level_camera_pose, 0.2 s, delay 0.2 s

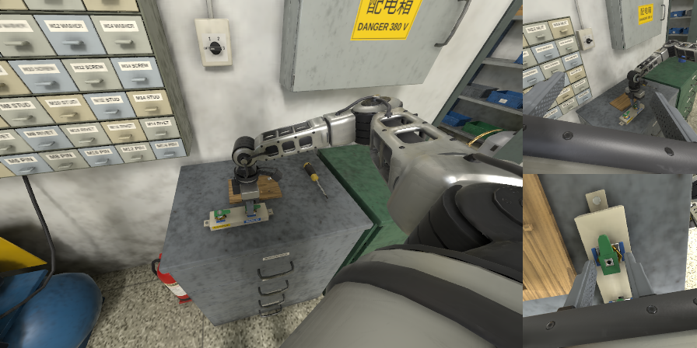R -40 444 367, 0 100 0, 21 0 -98, 36. L -379 -13 -6, 50 7 86, 79 37 -49, 110. Base. Head -37 40. Camera 499, 0 64 77, 100 0 0
R490611342500600500521500402036 L405497248550507586579537451110 B500500500 E500500

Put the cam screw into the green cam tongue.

R492605346500600500547500412036
